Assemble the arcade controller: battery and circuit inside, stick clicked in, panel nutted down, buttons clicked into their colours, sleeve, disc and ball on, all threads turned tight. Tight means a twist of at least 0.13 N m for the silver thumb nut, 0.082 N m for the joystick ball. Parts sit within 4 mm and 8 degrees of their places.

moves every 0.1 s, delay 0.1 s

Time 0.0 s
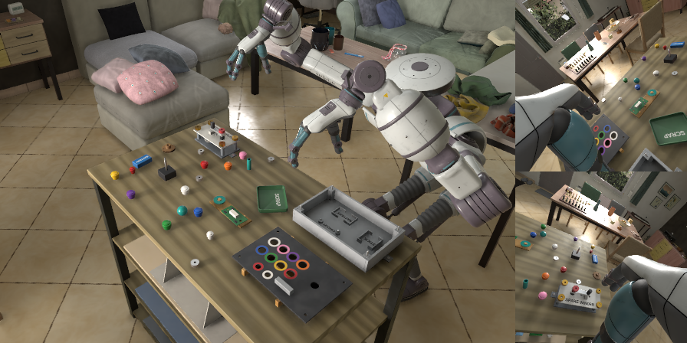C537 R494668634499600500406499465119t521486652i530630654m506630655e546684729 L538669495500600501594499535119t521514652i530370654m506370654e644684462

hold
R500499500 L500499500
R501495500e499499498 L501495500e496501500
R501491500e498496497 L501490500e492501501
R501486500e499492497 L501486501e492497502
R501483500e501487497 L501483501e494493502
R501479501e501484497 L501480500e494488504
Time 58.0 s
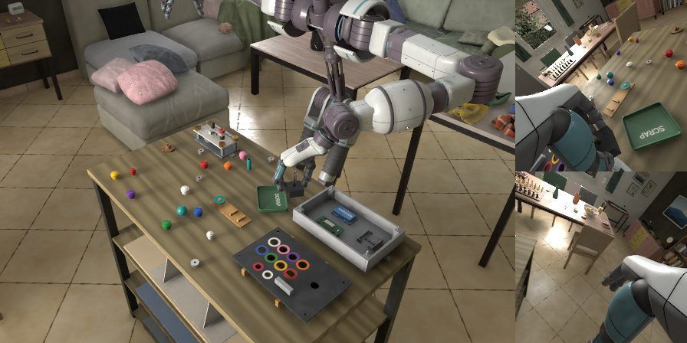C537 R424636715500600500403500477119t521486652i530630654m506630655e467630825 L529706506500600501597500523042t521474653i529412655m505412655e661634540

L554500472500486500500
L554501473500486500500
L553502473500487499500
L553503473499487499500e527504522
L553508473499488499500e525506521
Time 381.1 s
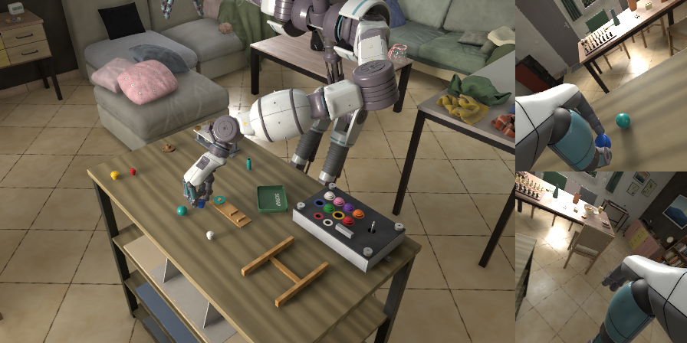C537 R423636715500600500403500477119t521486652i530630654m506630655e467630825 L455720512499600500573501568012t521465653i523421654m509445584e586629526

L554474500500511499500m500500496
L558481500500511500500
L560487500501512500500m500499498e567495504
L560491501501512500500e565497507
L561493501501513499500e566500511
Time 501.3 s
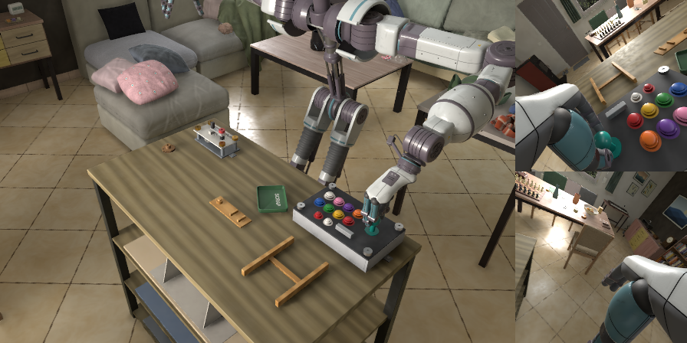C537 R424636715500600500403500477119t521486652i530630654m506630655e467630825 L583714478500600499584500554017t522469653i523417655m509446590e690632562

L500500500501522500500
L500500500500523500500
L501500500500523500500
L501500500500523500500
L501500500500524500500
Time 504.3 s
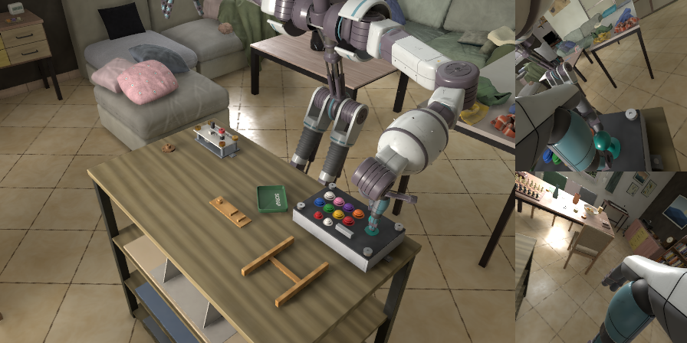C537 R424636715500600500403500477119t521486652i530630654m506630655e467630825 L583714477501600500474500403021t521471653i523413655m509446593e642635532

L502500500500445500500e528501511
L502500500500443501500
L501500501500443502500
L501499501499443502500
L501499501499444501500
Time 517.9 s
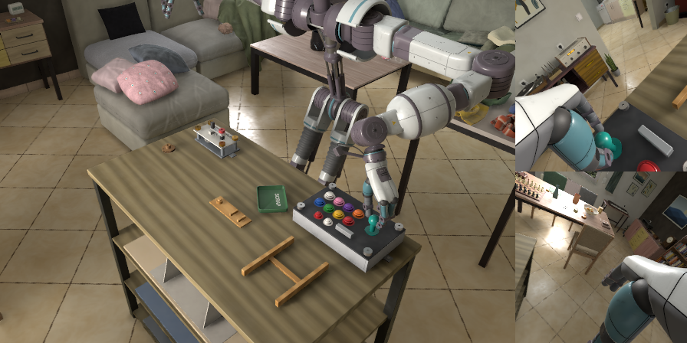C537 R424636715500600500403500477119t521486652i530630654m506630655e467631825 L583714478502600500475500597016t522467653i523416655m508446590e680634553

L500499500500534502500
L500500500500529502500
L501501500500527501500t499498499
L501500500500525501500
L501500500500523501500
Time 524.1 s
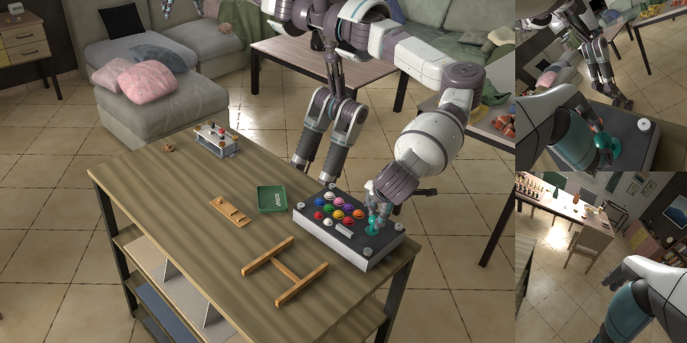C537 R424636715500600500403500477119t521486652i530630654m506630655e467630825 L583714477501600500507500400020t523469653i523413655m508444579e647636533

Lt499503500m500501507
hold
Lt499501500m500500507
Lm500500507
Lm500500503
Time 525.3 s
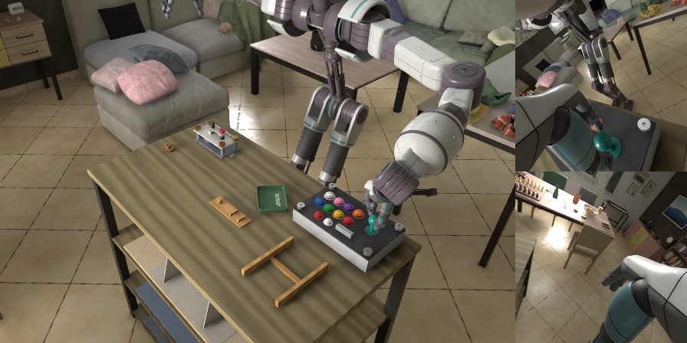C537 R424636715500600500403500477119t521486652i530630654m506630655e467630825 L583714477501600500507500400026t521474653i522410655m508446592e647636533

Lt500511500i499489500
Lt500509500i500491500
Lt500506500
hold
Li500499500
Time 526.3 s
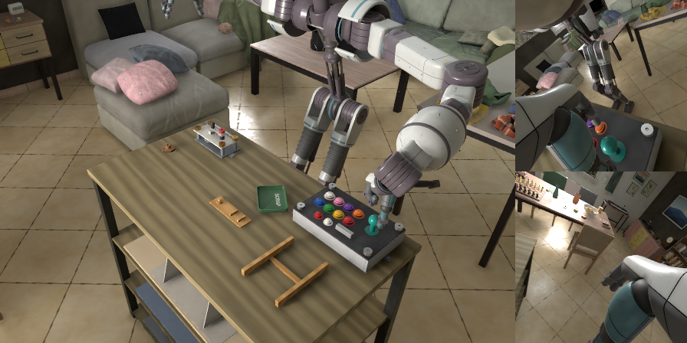C537 R424636715500600500403500477119t521486652i530630654m506630655e467630825 L583705477501600500507500400046t521488653i522397655m508445593e648635534

L500445501
L500452501
L500462499e500490501
L500474499e498485500
L500484500e498485500
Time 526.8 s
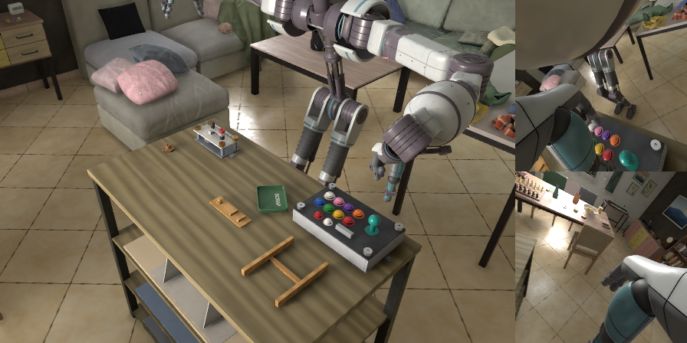C537 R424636715500600500403500477119t521486652i530630654m506630655e467630825 L583681477501600500507500400046t521488653i522397655m508445593e649628535

L500492500
L500498500
hold
hold
hold
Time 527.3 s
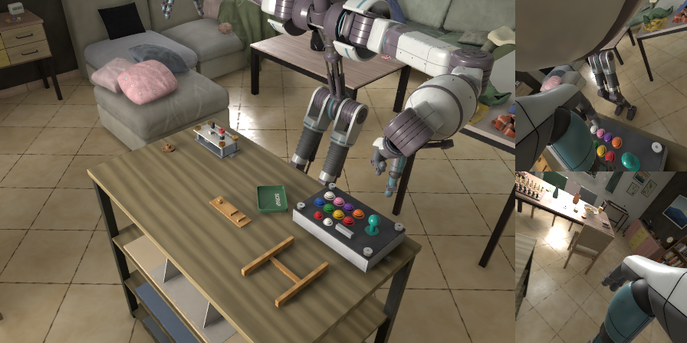C537 R424636715500600500403500477119t521486652i530630654m506630655e467630825 L583679478501600500507500400046t521488653i522397655m508445593e649626535

hold
hold
hold
hold
hold
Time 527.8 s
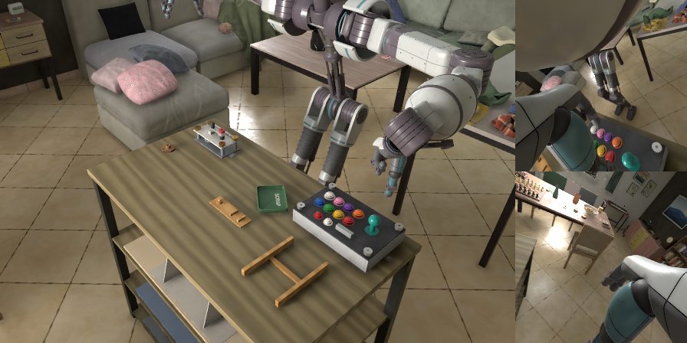C537 R424636715500600500403500477119t521486652i530630654m506630655e467630825 L583679478501600500507500400046t521488653i522397655m508445593e649626535

hold
hold
hold
hold
hold
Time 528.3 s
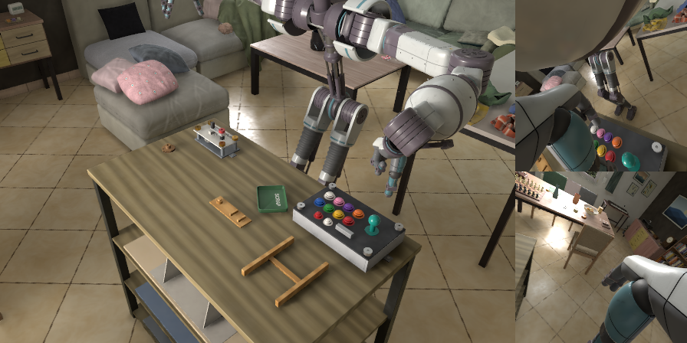C537 R424636715500600500403500477119t521486652i530630654m506630655e467630825 L583679478501600500507500400046t521488653i522397655m508445593e649626535

done
